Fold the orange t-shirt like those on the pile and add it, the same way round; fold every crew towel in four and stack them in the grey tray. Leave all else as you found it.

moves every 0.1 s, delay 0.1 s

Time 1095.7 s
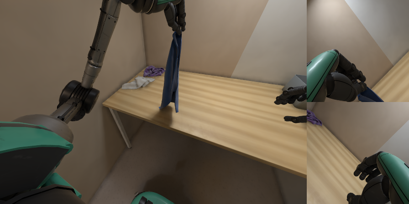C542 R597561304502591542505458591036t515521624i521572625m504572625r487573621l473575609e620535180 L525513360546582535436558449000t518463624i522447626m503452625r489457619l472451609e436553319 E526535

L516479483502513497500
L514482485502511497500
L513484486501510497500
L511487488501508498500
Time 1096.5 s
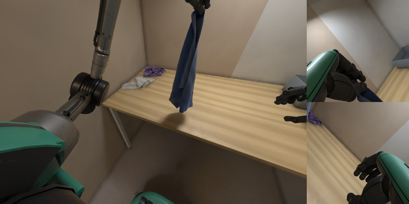C542 R597561304502591542505458591036t515521624i521572625m504572625r487573621l473575609e620535180 L536500349559578524428563471000t518463624i522447626m503453625r489457619l472451609e446548322 E526535

L502496497500502499500
hold
hold
hold
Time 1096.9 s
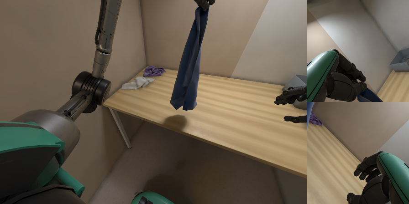C542 R597561304502591542505458591036t515521624i521572625m504572625r487573621l473575609e620535180 L538498347561577521428564474000t518463624i522447626m503453625r489457619l472451609e447547322 E526535

hold
hold
R499500500
R497500502500500502500
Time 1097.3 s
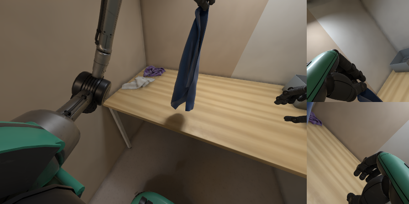C542 R597561304502591542505458591036t515521624i521572625m504572625r487573621l473575609e620535180 L538498347561577521428564474000t518463624i522447626m503453625r489457619l472451609e447547322 E526535

R494501503501500504500
R492502505501499505500
R490503506501499506500
R488503507502499508500
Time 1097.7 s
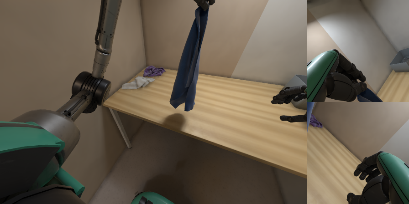C542 R595562305498590543506457590036t515521624i521572625m504572625r487573621l473575609e621535181 L538498347561577521428564474000t518463624i522447626m503453625r489457619l472451609e447547322 E526535

R485503508502499510500e502506508 Le500501500
R483503509502499511500e502509509
R482504509502499513500e502510510
R481503510503499515500e502509509
